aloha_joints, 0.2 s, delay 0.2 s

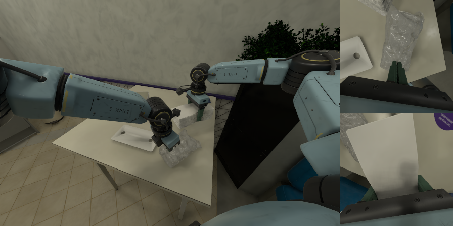R joints 110 58 -116 97 -81 79 -51, 465 -354 125, 1 -1 -100, 100 -6 1, 78. L joints 110 -13 -119 87 -67 48 12, 361 -162 81, 4 -20 -98, -97 -22 1, 2. Torso joints 183. Camera 99 -38 479, 72 -35 -60, -44 -90 0
[1.929, -0.227, -2.084, 1.515, -1.166, 0.833, 0.206, 0.02, 1.912, 1.014, -2.032, 1.685, -1.421, 1.381, -0.897, 0.71, 0.183]

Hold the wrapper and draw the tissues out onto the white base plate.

[1.928, -0.227, -2.085, 1.516, -1.168, 0.831, 0.207, 0.03, 1.869, 0.758, -1.999, 1.611, -1.370, 1.344, -0.464, 0.70, 0.183]
